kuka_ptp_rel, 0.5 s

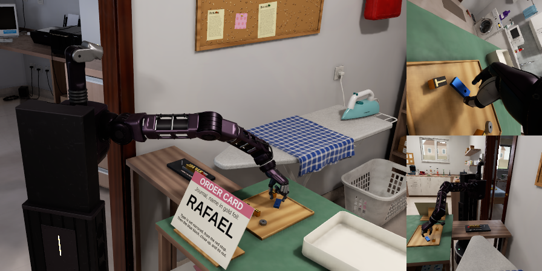R joints 3 102 -50 66 76 -55 80, 197 -728 891, -25 3 -97, -12 -99 0, 19, tips 12 17 105, 13 62 106, 5 36 62, -8 34 55, -18 33 50. Torso joints 649. Base. Camera -1348 -766 1805, 89 20 -40, 23 -97 3

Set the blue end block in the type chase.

PTP_REL {A1 -0.11, A2 -0.98, A3 0.48, A4 -0.89, A5 -0.59, A6 -0.28, A7 -0.36}
GRIP(19.6)
